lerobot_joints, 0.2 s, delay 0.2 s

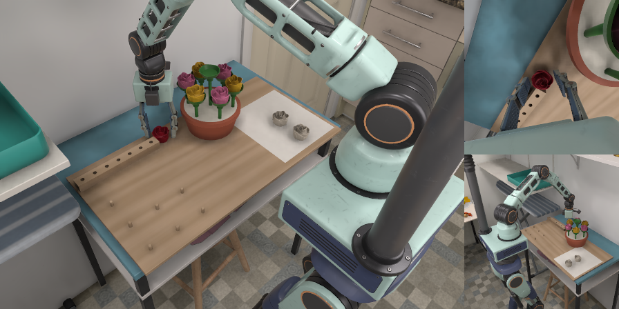R joints -19 60 -12 83 16 39 41, 589 103 825, 0 -1 -100, -66 -75 1, 61. Torso joints 429. Base. Camera -146 531 1586, 50 -49 -72, -67 -74 3
{"j1.pos": -18.8, "j2.pos": 59.8, "j3.pos": -12.3, "j4.pos": 82.9, "j5.pos": 16.1, "j6.pos": 39.3, "j7.pos": 41.0, "grip.pos": 44, "t1.pos": 428.6, "forward.pos": 0.0, "left.pos": 0.0, "turn_left.pos": 0.0}

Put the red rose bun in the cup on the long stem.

{"j1.pos": -18.7, "j2.pos": 59.8, "j3.pos": -12.3, "j4.pos": 82.9, "j5.pos": 16.1, "j6.pos": 39.3, "j7.pos": 41.0, "grip.pos": 28, "t1.pos": 428.6, "forward.pos": 0.0, "left.pos": 0.0, "turn_left.pos": 0.0}
